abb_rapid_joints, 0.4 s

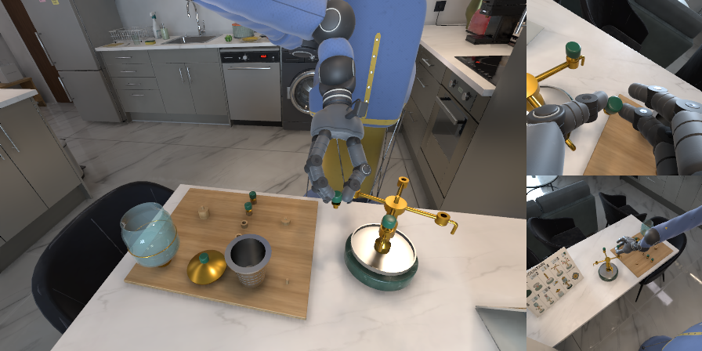R joints 117 23 -110 115 -58 -29 -128, 848 59 1007, 73 21 -65, 49 -82 29, 18, tips 0 -19 177, 15 27 178, -15 16 180. Torso joints 546. Base. Camera 1258 102 1343, -72 -36 -59, -40 92 -7
MoveAbsJ [117.4,22.8,-110.1,115.2,-58.3,-29.3,-128.5], vmax, fine, tool0;
g_MoveTo 18.2;
Set_thumb [0.0,-19.1,177.3];
Set_index [15.2,27.2,178.3];
Set_middle [-15.2,16.1,179.8];
Set_torso [545.9];
Set_base [0.0,0.0,0.0];

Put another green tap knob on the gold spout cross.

MoveAbsJ [118.0,15.9,-107.0,110.8,-57.6,-26.3,-129.4], vmax, fine, tool0;
g_MoveTo 3.8;
Set_thumb [0.0,-8.8,173.6];
Set_index [15.2,27.0,178.3];
Set_middle [-15.2,1.0,174.3];
